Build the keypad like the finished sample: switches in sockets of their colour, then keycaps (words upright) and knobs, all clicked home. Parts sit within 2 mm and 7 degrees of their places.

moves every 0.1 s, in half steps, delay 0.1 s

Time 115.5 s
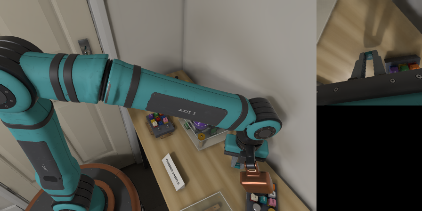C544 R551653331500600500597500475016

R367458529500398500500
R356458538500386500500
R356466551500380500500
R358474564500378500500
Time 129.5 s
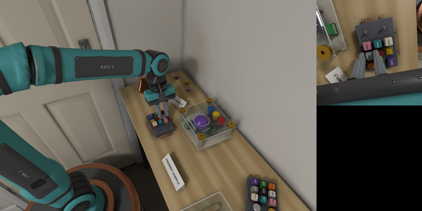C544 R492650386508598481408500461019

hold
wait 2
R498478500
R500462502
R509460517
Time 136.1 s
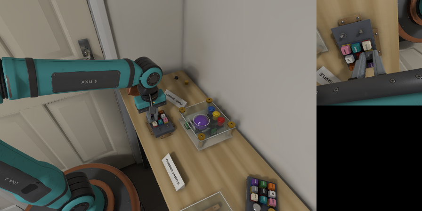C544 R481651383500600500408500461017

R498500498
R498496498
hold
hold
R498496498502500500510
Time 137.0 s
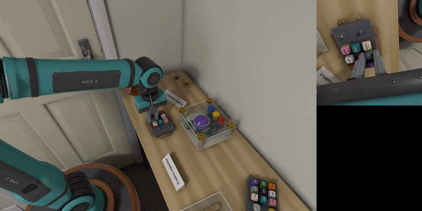C544 R481651383500600500408500461019

hold
hold
hold
R498480500
R500462502
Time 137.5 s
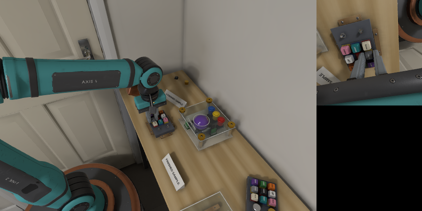C544 R481651382500600500408500461019

R504458516502498500500
R511470535502494500540
R525482573500480500540
R539484605500468500536
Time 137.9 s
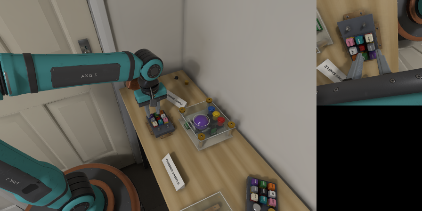C544 R482645385500600500409500460030

R549488632500456500500
R553492644500450500500
R553498648500448500500
R553504650502446500500
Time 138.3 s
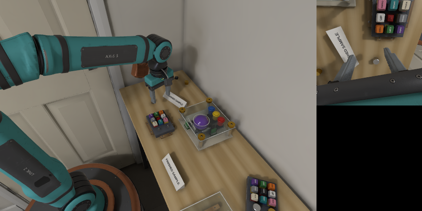C544 R491643410500600499423499436066

R555512649502448500500
R555518647502448500500
R554524641502450500500
R548526630502454500500
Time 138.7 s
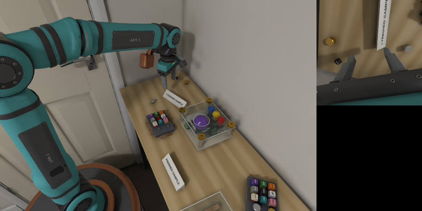C544 R501646437500600499448499415066

R538522599502468500500
R525514567502482500500
R513504530
R506500511
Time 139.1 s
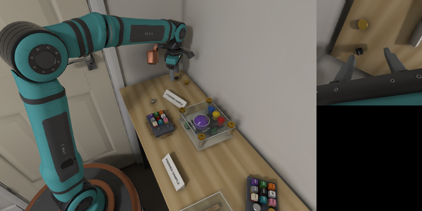C544 R507650454500600500465500406066

hold
R500498498
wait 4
R499496496
hold
hold
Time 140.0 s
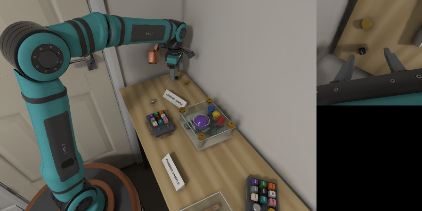C544 R508650455500600500465500406066

R500498498
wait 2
R500518498
R500538498
R500544500
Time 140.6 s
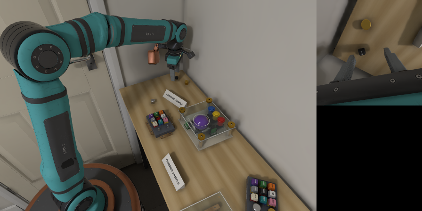C544 R508652455500600500465500406066

R500532500
R498516498
hold
hold
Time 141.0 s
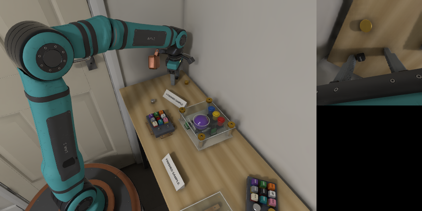C544 R508658455500600500465500406066

hold
R500496498500500500460
R500498498500500500460
R500498498500500500460
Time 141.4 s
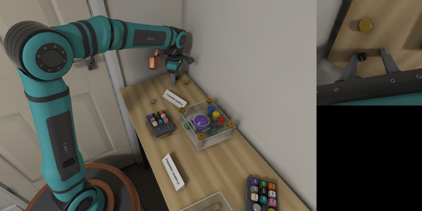C544 R508658455500600500465500406040

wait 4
R500498498500500500490
hold
hold
R500482498
R499468496
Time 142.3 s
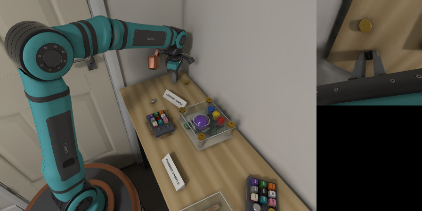C544 R508658455500600500465500406016

R494462485500502500500
R487470466500508500500
R475468431500520500500
R466460398500534500500
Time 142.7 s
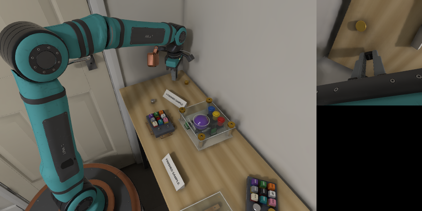C544 R506652452500600500462500407016

R458454373500544500500
R452458362500550500500
R451468356500552500500
R451478354500552500500
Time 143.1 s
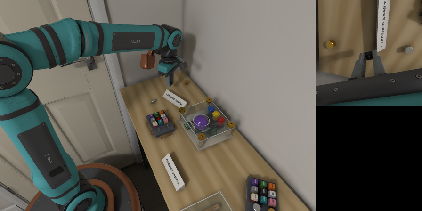C544 R499645429500600501439500421016

R453488351498552500500
R455496351498550500500
R458504357498548500500
R463510366498544500500
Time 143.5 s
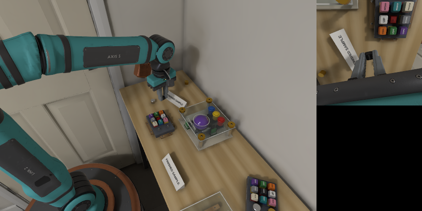C544 R491643403500600501417500444016

R472512397498532500500
R483514430498518500500
R493514465
R498514484
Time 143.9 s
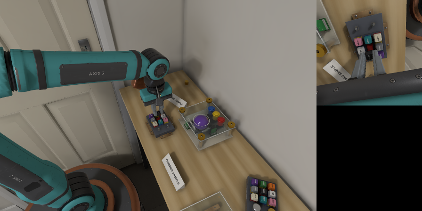C544 R487646385500600501408500461016

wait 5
R498498500
hold
hold
R498498500
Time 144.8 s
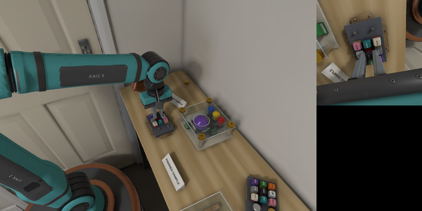C544 R487648384500600500408500461016

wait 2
R500504500
R500508500
R500508500
hold
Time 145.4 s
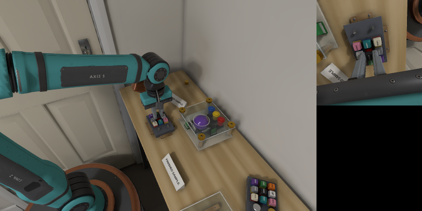C544 R487649385500600500408500461016

hold
hold
R498498500500500498510
hold
hold
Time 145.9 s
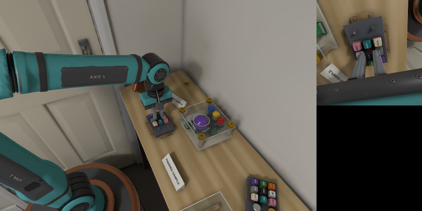C544 R487649385500600500408500461026

hold
hold
R500498498500500500491
hold
hold
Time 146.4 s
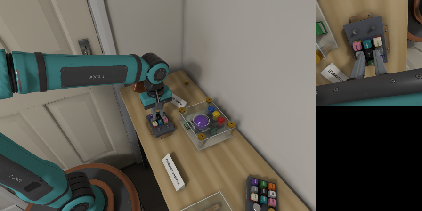C544 R487649385500600500408500461018

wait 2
R498494500
R498490498
R498490498
hold
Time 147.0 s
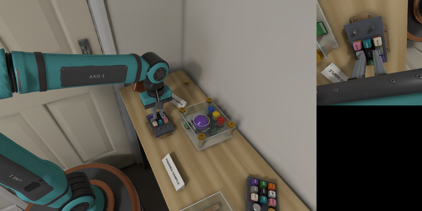C544 R487648385500600500408500461017

hold
hold
R498498500500500500489
hold
hold
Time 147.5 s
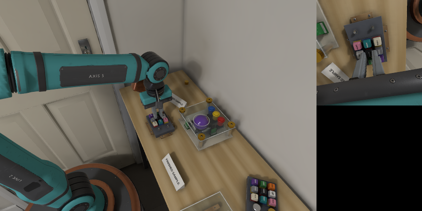C544 R487648385500600500408500461004

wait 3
R500504498
R500512498
R500518498
R498520500
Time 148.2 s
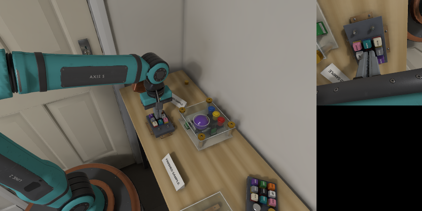C544 R487649385500600500408500461003

R498528500
R498530500
R498518500
R498504500
R498500500
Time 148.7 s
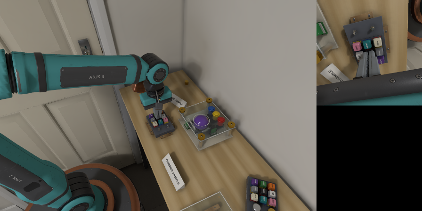C544 R487649385501600500408501461003

hold
hold
R498482500
R498464502
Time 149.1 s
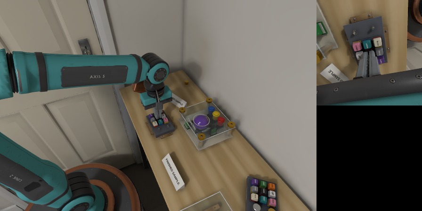C544 R487649385500600500408500461003

R494458515
R489468534502500500527
R482480570
R479484600
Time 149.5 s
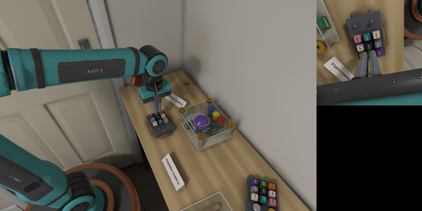C544 R486643387500600500408500461007

R474494619
R472506620
R477514597
R482516570
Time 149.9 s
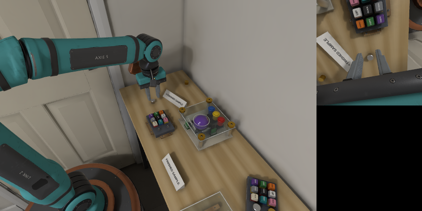C544 R482642406501600500408500461030

R491510536
hold
hold
hold
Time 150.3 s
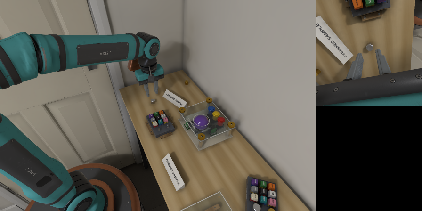C544 R480645416500600500408500461030

R498498498
hold
R498508498
R500528498
R500546498
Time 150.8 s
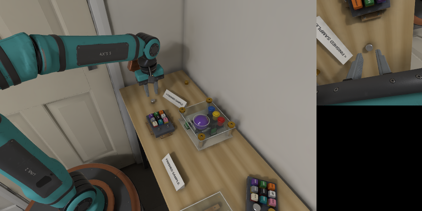C544 R480645416500600500408501461030

R500554498
R497546496
R498534498
R500520498500500500500
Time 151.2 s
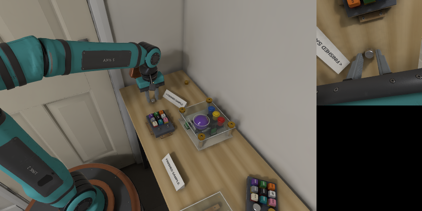C544 R480654415500600500408500461030

hold
hold
hold
R498496498500500500470
hold
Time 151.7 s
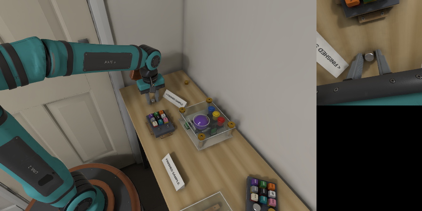C544 R480657415500600500408500461030

hold
hold
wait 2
R500484500
R499468496
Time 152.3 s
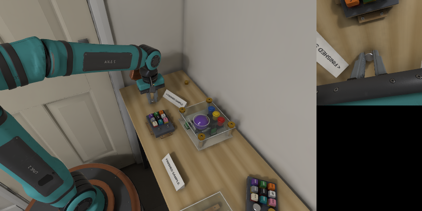C544 R480657415500600500408500461019

R501454482
R504452459
R511446427
R515442403
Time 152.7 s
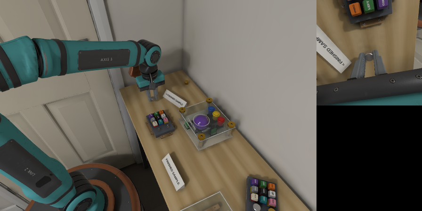C544 R480649411500600500408500461019

R520452382
R521470371
R522494365
R520508367
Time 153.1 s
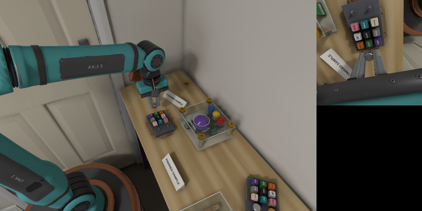C544 R484642391500600501408500460019

R517514388
R511514415
R507514450
R503514477
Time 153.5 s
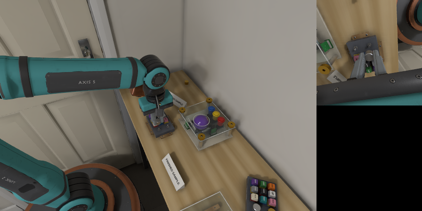C544 R487644372500600501408500461019

R499510494
hold
hold
hold
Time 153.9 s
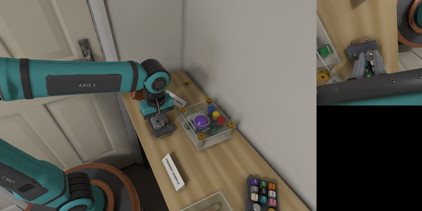C544 R487646370500600500408500461019

R500504498
R500512498
R500516498
R500516498
R500516498
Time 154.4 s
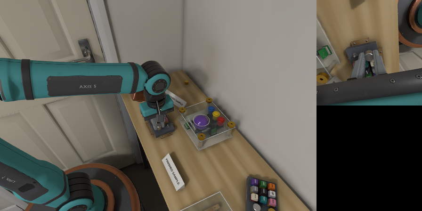C544 R488648370500600500408500461019

R498518498
R498524500
R498530500
R498534500
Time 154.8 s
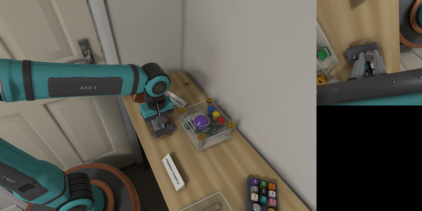C544 R488649370500600500408500461019

R498532502
R498516502
R498498500
R498496500
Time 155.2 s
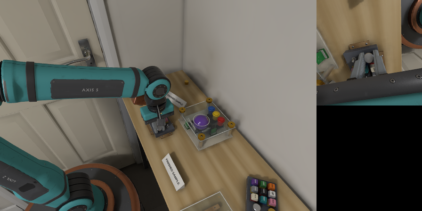C544 R488652370500600500408500460019

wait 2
R498496500500502500510
R498496500500502500504
hold
R498498500
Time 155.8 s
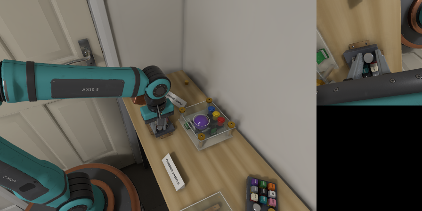C544 R488652370500600500408500461023

hold
hold
R498480500
R498466500
R498466500
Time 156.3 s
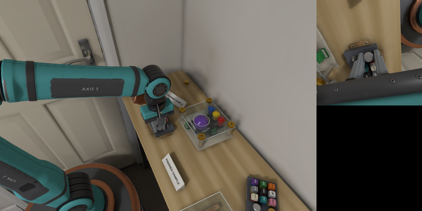C544 R488650370500600500408500461023

hold
hold
R500498498
hold
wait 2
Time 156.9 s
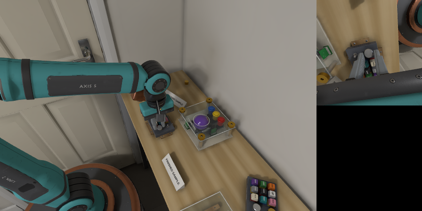C544 R488647370500600500408500461023

R498498500500500500484
hold
hold
hold
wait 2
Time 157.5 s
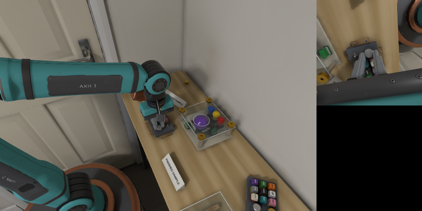C544 R488647370500600500408500461018

R498506498
R498514498
R498520498
R498528498
R498534498
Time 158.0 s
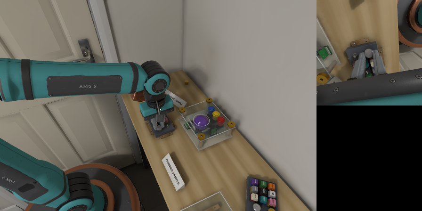C544 R488648370501600500408500461018

R500536500
R500522500
R500508500
R500502500
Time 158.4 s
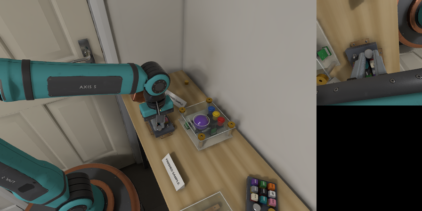C544 R488648370500600500408500461019

hold
hold
R498510500
R498518500
R498526500
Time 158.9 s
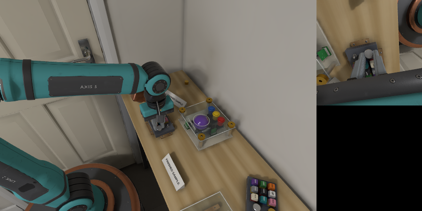C544 R488648370500600500408500461019

R498534500
R498542500
R498542500
R498510498
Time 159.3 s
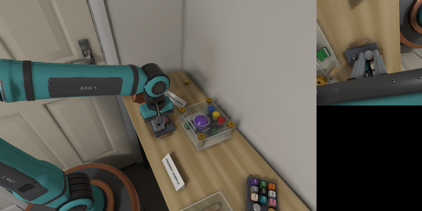C544 R488651370501600500408501461019

R498484498
R498480498
R498480498
hold
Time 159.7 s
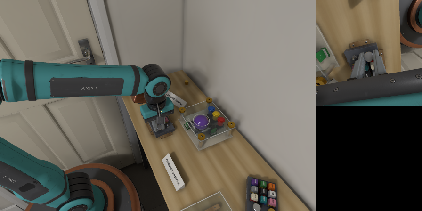C544 R488650370500600500408500461019

hold
hold
R498490500
R499482504
R495476521
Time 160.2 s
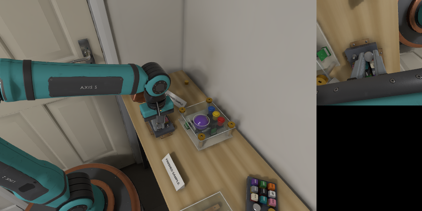C544 R488649370500600500408500461019

R489476548
R482480590
R475488625
R472510644
